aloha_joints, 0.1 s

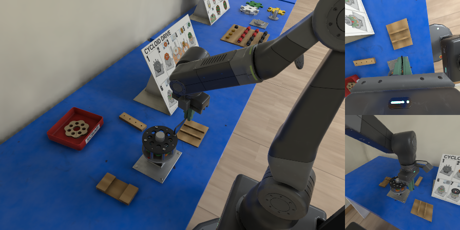R joints 7 16 109 -11 54 101, 393 -140 159, -1 -15 -99, -98 20 -2, 3. Torso joints 414. Base. Camera 219 444 736, 27 -67 -69, -89 -45 9
[0.122, 0.282, 1.911, -0.189, 0.943, 1.763, 0.03, 0.414, 0.000, 0.000, 0.000]

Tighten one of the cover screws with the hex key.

[0.122, 0.278, 1.919, -0.181, 0.961, 1.768, 0.00, 0.414, 0.000, 0.000, 0.000]
